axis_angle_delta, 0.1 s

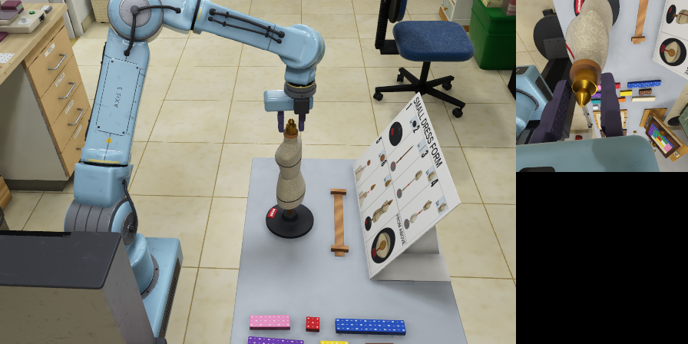R 335 -386 319, 0 1 -100, 12 -99 -1, 34. Base. Camera -571 -374 971, 75 7 -66, 7 -100 -3

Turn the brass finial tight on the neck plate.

position: 0.7 0.3 0.1; rotation: 0.01 -0.01 1.00 26.5
base: 0.0 0.0 0.0
